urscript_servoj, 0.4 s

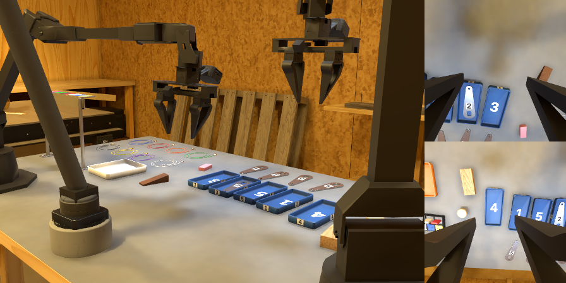R joints 40 -2 89 1 94 38, 324 -247 242, -2 0 -100, -3 100 0, 41. L joints 63 30 60 1 93 65, 282 31 153, -4 4 -100, -4 100 4, 66. Camera -398 -602 321, 76 61 -20, 63 -78 0
servoj([0.6941, -0.0342, 1.5510, 0.0133, 1.6402, 0.6608]) # right
rq_move(98) # right
servoj([1.0938, 0.5282, 1.0434, 0.0236, 1.6227, 1.1385]) # left
rq_move(0) # left

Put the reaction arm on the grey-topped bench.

servoj([0.7679, 0.1793, 1.4156, -0.0044, 1.5541, 0.7542]) # right
servoj([0.9953, 0.2039, 1.4428, 0.0242, 1.5161, 1.0378]) # left
